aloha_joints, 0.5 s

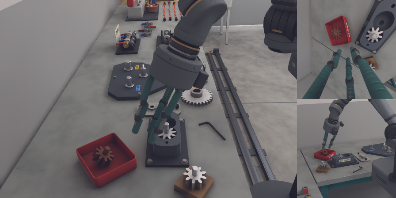R joints 1 -42 28 103 -27 30 -105, 614 277 130, 40 15 -90, -37 -88 -31, 36. Torso joints 793. Camera 569 751 520, 6 -84 -54, -100 -4 -5
[0.021, -0.726, 0.497, 1.802, -0.478, 0.518, -1.833, 0.28, 0.793]

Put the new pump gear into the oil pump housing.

[-0.134, -0.627, 0.588, 1.525, -0.350, 1.066, -2.188, 0.28, 0.793]
